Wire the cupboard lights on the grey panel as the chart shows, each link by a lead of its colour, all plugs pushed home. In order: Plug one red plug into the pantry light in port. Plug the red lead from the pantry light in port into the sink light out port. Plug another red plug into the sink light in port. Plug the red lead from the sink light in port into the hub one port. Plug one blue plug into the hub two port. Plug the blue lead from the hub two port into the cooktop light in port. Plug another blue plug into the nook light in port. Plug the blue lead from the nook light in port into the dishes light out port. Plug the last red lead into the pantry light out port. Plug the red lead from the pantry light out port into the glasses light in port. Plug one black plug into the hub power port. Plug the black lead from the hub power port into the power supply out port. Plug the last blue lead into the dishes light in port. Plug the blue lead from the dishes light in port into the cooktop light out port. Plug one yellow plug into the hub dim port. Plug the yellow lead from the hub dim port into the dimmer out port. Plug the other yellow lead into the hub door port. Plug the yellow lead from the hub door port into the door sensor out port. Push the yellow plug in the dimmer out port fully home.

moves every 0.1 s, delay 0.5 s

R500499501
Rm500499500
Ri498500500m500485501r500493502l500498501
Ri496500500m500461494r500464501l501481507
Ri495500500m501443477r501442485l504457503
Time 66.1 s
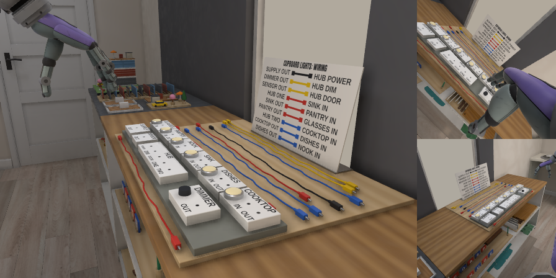C517 R442522409500600500584500554093t515490622i521603619m504605623r487605619l472601598e401479406

Rm502449466r503440464l509440482
Rm502471471r504462462l509452467
Rr503484473
Rm501497494r501498490l502495487
Rr500499495l502499498
R499501500l501499498
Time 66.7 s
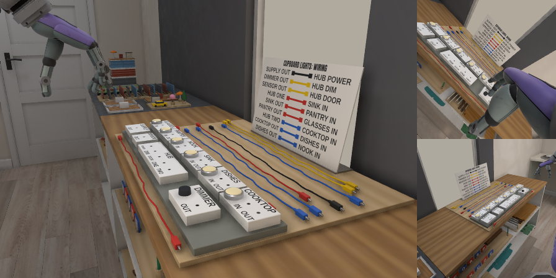C517 R442521409500600500584500554070t515490622i517603619m505547604r489547607l475558602e401479406

Rr500499497e499500500
Re500499501
Rl501500498e500497501
R500500501l501500499e500498501
Re500497501
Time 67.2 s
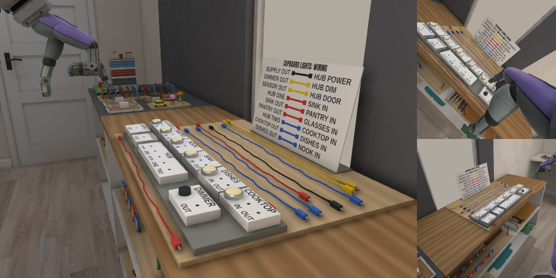C517 R442522409500600500584500554065t515490622i516603619m507536587r491532580l481533574e401479406

Re499498500
R500499501e499497501
R500499500
hold
hold
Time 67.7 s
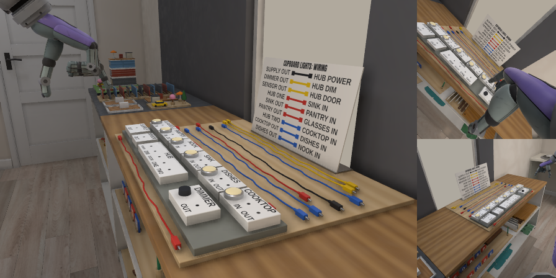C517 R441522409500600500584500554065t515490622i516603619m507536587r491532578l481532571e401478406

hold
hold
B495501500
B483504500
B468508500
B454512500
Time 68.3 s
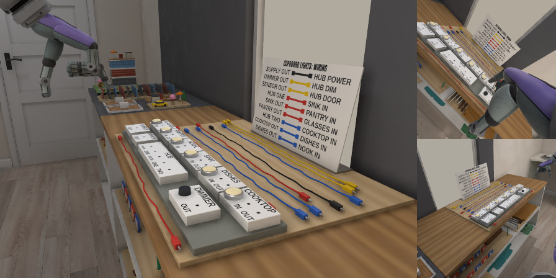C517 R442522408500600500584500554065t515490622i516603619m507536587r491532578l481532571e401477406

B446514500
B443514500
B445513500
B452512500
B464509500
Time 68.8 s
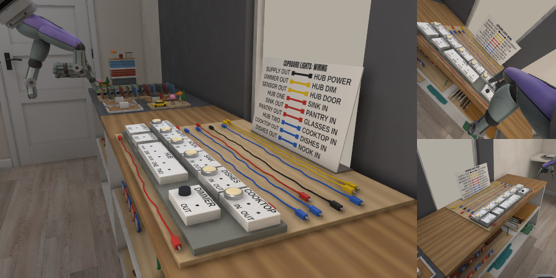C517 R431522405500600500584500554065t515490622i516603619m507536587r491532578l481532571e390477402

B479506500
hold
hold
hold
hold
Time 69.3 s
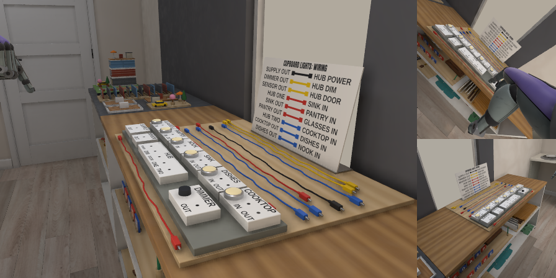C517 R405521396500600500584500554065t515490622i516603619m507536587r491532578l481532571e365477393

hold
hold
hold
R500494503t500504500i499497501
R501490509501501500500t500507500i499494502
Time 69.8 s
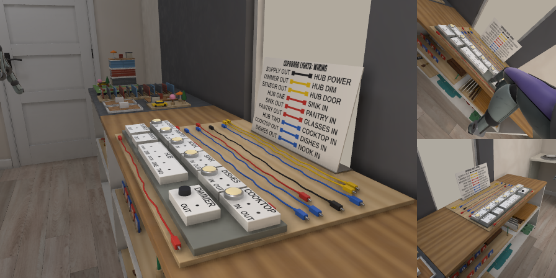C517 R404522396500600500584500554065t515490622i516603619m507536587r491532578l481532571e363477393

R503491527503502501500t500510500i500491502
R505495545504503501500t500510500i500490502
R507498559505504501500t500511500i500491502
R508499565507504501500t500511500i500496501
R509500567508504501500t500510500i500495501
R509500567507505500500t500508500i500493501
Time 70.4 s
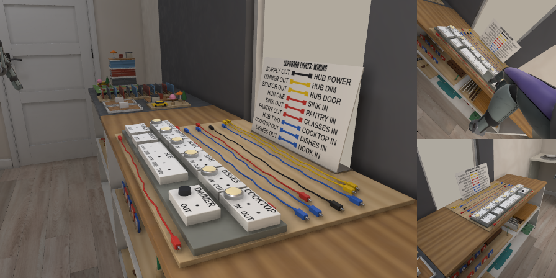C517 R404519400500600502585499553055t515497622i515597620m507536587r491532578l481532571e363475396

R510499566507505500500t500506500i500490501
R511499566508505500500t500504500i500489500
R512503566508505500500t500504500i500490500
R512507565508505500500t500504500i500491500
R512513564507505500500t500506500i500491500
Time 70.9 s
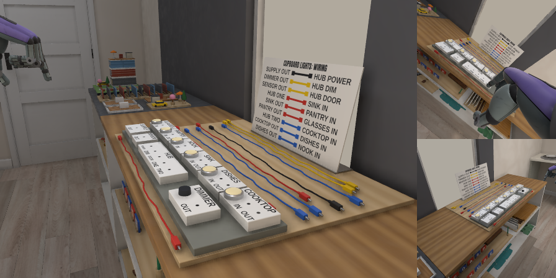C517 R409519432498599512589496546034t515512622i515586623m507536587r491532578l481532571e365477421

R512518562507505499500t500507500i500495500
R511524561507505499500t500507500i500495500
R510528559507505499500t500504500
R508532557507505499500t500504500
R507535555506504499500t500502499i500497499m500500499
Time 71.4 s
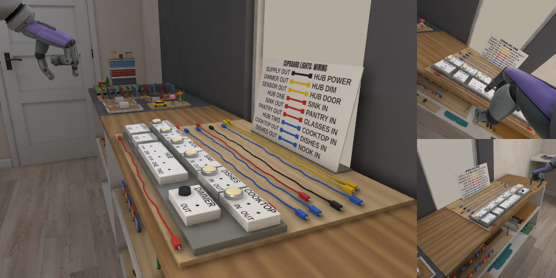C517 R415521465499597524592492537019t515519622i515571623m507536587r491532578l481532571e367481445

R506538553506504499500t501509497i501491498m500499497r500499497l501500498
R505540551506504499500t500503500i500501500m499500500r500500499l501500500
R504542548505504499500t500506499i500498500m500500499r500500499l501500500
R503545546505504499500t501514495i502488497m500499497r500499496l501500498
R501548542505504498500t503525489i505474491m500498496l502499496
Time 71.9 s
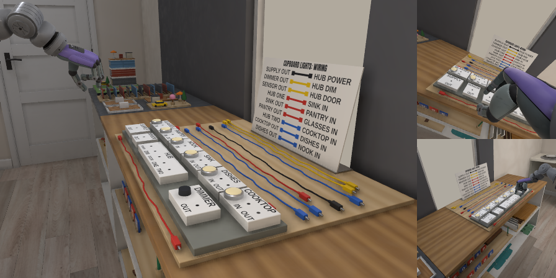C517 R420536495501594534595488529009t515527622i515565623m507536587r491532578l481532571e369496466

R498550537504504498500t499494502i499507501m500501502r500500501l500501501
R496547526503503499500m500501503
R496541515l500501502
R497528505l501500502
R498516501
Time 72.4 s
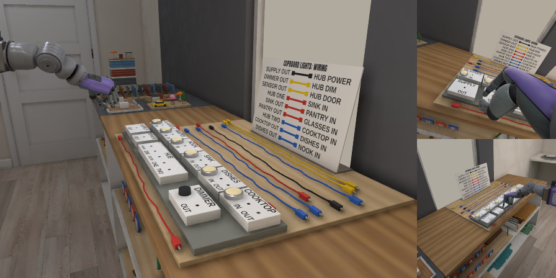C517 R422558520505591542596485521000t516542617i517552620m506535583r492531575l482532568e369515484

R499505499
R500502499
hold
hold
hold
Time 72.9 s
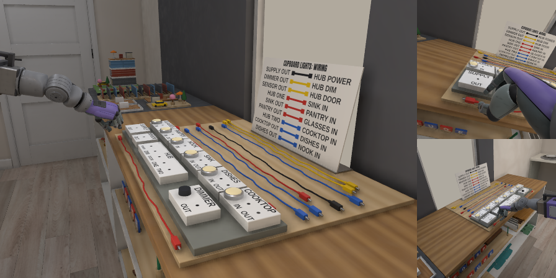C517 R421575528507589544597483518005t515530622i515565623m506536586r491531578l482532570e368530491

hold
hold
R499498499
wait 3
R502506503
R503513506
R504517508501500500500
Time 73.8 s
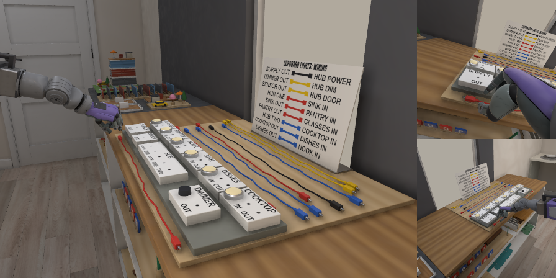C517 R421575527507589544597483518006t515530622i515565623m506536586r491531578l482532571e368530491

R504515507
R502513504
R501510501
R500508499
R499506499
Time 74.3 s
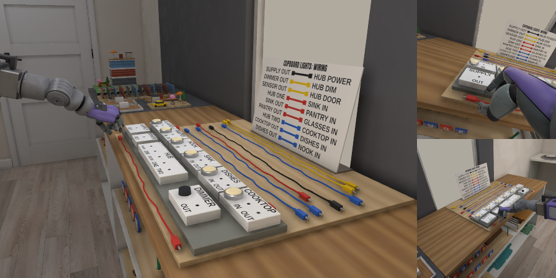C517 R422579529507589544597483519006t515530622i515565623m506536586r491531578l482532571e369534492

R499504499
R499502500
R498501501
R496500503
R495499504
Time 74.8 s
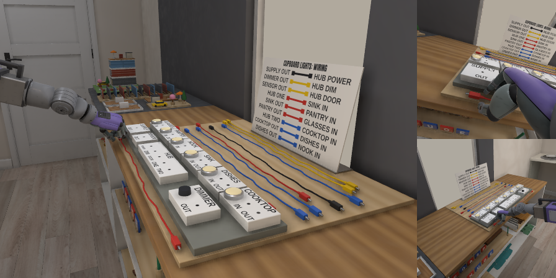C517 R423585531507589545597483518006t515530622i515565623m506536586r491531578l482532571e370539493

R495499504
hold
hold
hold
R502500500500497500500
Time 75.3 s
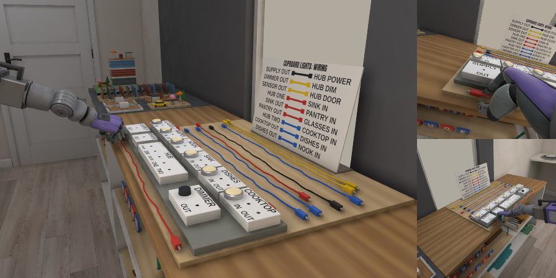C517 R421586531507589545597483518006t515530622i515566623m506536586r491531578l482532571e369539494

R503500501500493500500
R502500503500491500500
R500499505500491501500
R498499505500493501500
R498499504500496500500
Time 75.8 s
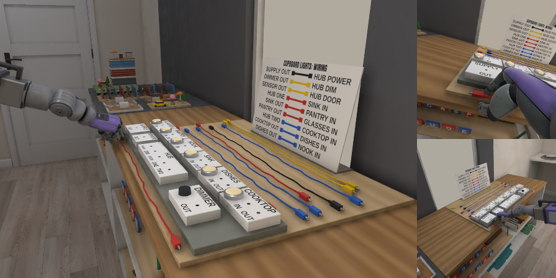C517 R420586532507589545597483519006t515530622i515566623m506536586r491531578l482532571e369539494

R498499502500498500500
hold
hold
Rt501502500i500502500
Rt500505500i500498500
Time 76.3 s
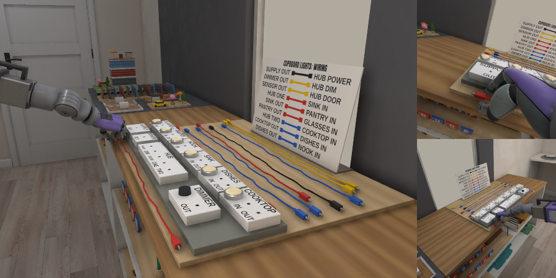C517 R421586534500589545594484531006t515530622i515566623m506536586r491531578l482532571e373539494

R500499500t500505500i500499500
Rt500505500
Rt500504500i500497500
Rt500503500i501496499
Rt500504500i501495499
Rt500504500i500498500
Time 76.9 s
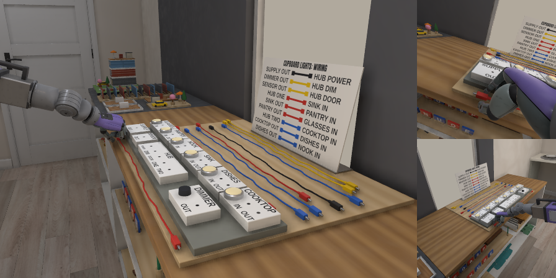C517 R420586535500589545593484532002t515534622i515565623m506536586r491531578l482532571e373539494

Rt500503498i499502500
Rt501509496i501495499m500499497r500499496l501500498
Rt502515493i502486496m500498496l501499496
Ri503484496m500498496r500499496l502499496
Rt501514494i502485496m500498496r500499496l502499496
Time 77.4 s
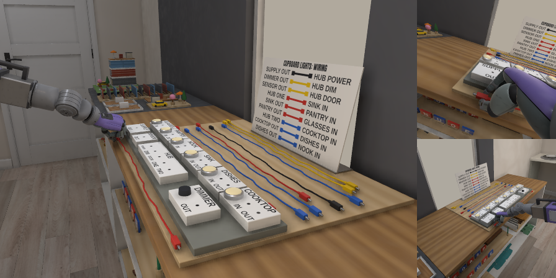C517 R421586535500589545593484532000t515537622i516562622m506536586r491531578l482532571e373539494

Rm500498496r500499496l502500496
Rt501517493i502484495m500498496r500499496l501499496
Rm501499496r500499496l501499496
Rt502517493m501499496r500499496l500500496
Rm500499496r500499496
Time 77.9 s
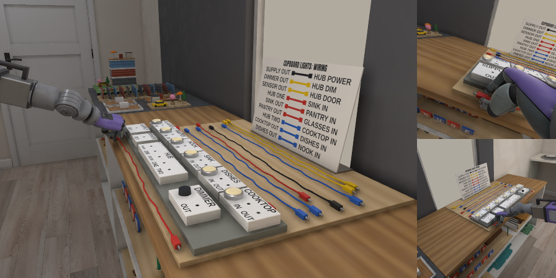C517 R421586535500589545593484532000t515540621i516561622m506535583r492530574l483531566e373539494

Rm500499496r500499496
Rm500499496r500500496l500501498
Rm500499496r500500496
Rm500499496
Rm500499496r500500497
hold
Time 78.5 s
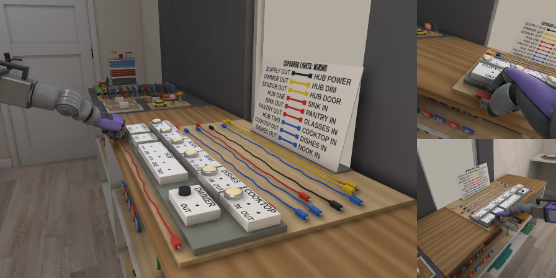C517 R421586535500589545593484532000t515540621i516561622m507533577r492528567l483530559e373539494

Rm500500497
hold
R500496499
R500489499
R503479499496499499500
R510470498491498497500
R519467497484497495500
R526469495477496493500
R531474494472495491500
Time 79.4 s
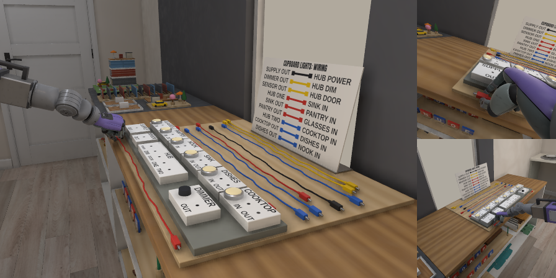C517 R421585535500589545593484532000t515540621i516562622m507532570r492528564l483531557e373538494

R533479493471495489500
R535484493470495487500
R535489493470495485500
R534493494470495484500
R534498493471495482500t502515494i503483495
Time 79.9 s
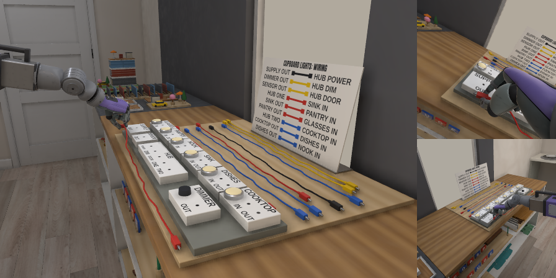C517 R429572533505598521590487541000t515540621i516562622m507532570r492528564l483531557e380521501

R533502492472496481500
R533504491473496481500
R532505492475496480500
R531506492476495480500
R526507493480495482500
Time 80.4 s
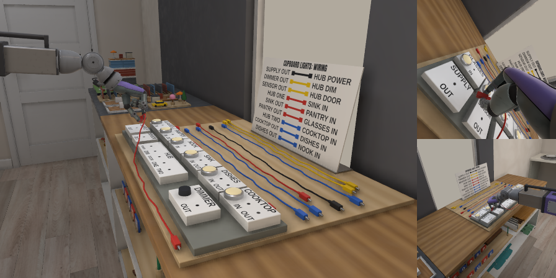C517 R447565527528592472584491554000t515540621i516561622m507532570r492528564l483531557e389518515

R521508494484496485500
R514508495489497489500
R507507497494499494500
R502504498498499497500
R500502499499500499500
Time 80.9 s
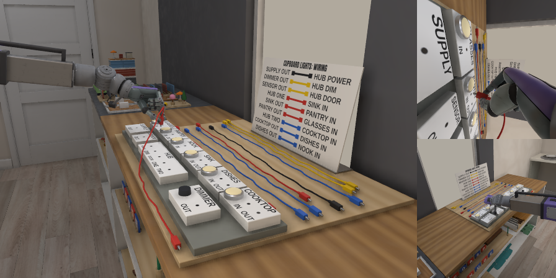C517 R465566522556558441577491564000t515540621i517561622m507532570r492528564l483531557e395533522

hold
R499499499
hold
hold
hold
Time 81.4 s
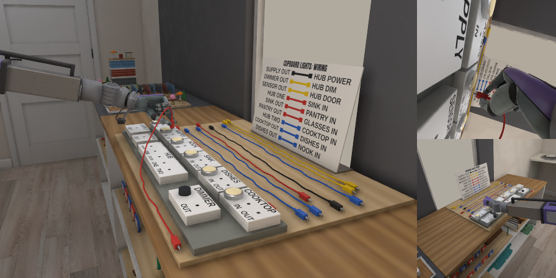C517 R471568520565542436573490567000t515540621i517561622m507532570r492528564l483531557e397540522

R500502498t503521490i503478492
R501504497t503523490i503477492
R501505497t503523489
R500505498
R500504499t504522490i499476491
R500503499501500501500t507521490
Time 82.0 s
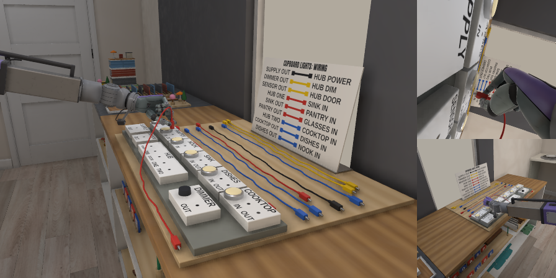C517 R471569520564542436573490567000t515540621i516561622m507532570r492528564l483531557e397541522

R500501499506499507500t509522490
R500499498511499513500
R501497497516499518500t511522489
R502497497518499522500
R502497496520499523500
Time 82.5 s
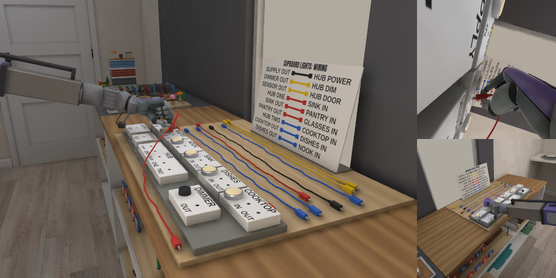C517 R471571520564542436573490567000t512541621i521560622m507532570r492528564l483531557e397543522

R502498497520498523500
R502498497518498521500
R502499498515498518500t511522489
R500501499510499511500
R499503498
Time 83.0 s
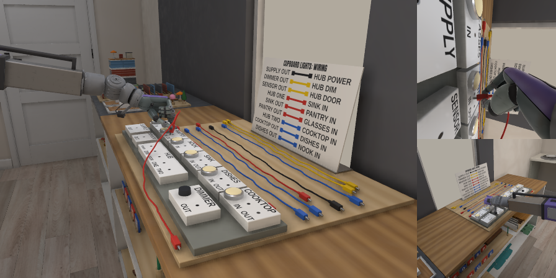C517 R472572519550570449575495566000t512541621i519561622m507532570r492528564l483531557e406529514

R498505499
R499505499t504523488
R499505500
R499505500
hold
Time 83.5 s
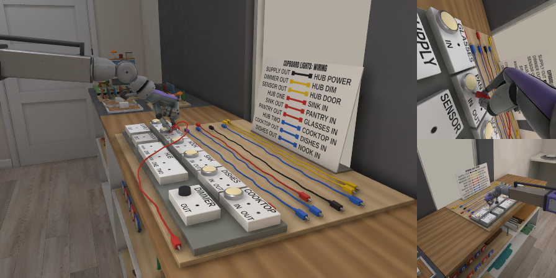C517 R472573519528591470573500568000t519540622i519561622m507532570r492528564l483531557e415522506

hold
hold
Rt502512495i500488496r500500499
R498501500t501500500i501500500r500501500
Rt500499500i500501500r499500500
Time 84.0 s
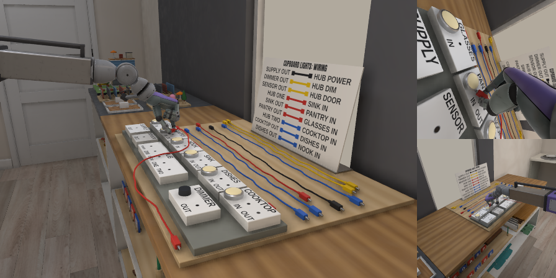C517 R472574518528591470574500568000t518540622i518561622m507532570r492528564l483531557e415524505

R499499500r500500499
Rt500499500i499500500r500500499
Ri500501500
Rt500495500i500504501m500500501r500500501l500500501
Rt499492500i499505501m500501508r500500505l499501504
Rt498493499i498503500m500501511r499501509l500500506
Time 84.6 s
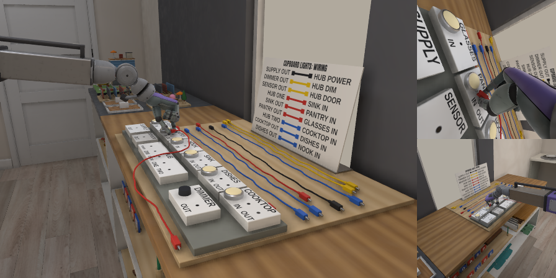C517 R471575519528591470573500568000t518538622i518563623m507532570r492529565l483531557e415524505

Rt498496500i498500500m500502511l500500509
Rt498495500i498502500m500503509r499502507l500501507
Rt499495500i499503500m500503505
Ri499502500m500502504r500501503l500501502
Rr500501502l500500502
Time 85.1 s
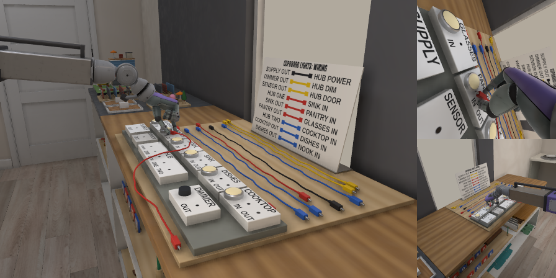C517 R471574519528591470574500568003t517532622i517568623m507533574r492529568l482532559e415524505

Ri500499500l500500504
hold
Rl500500502
hold
hold
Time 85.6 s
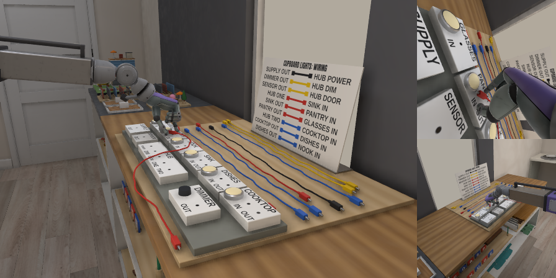C517 R471574519528591470574500568012t515526622i515570623m507536586r491531577l482532567e415524505

hold
R499495499
R499491499
R499486500
R500484500
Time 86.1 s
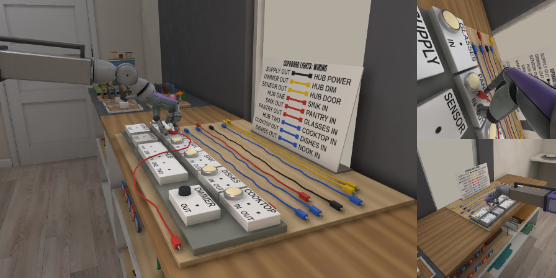C517 R471574519528591470574500568012t515525622i515569623m507536587r491532579l482532570e415524505

R500486500
R499492499
R499497499
hold
hold
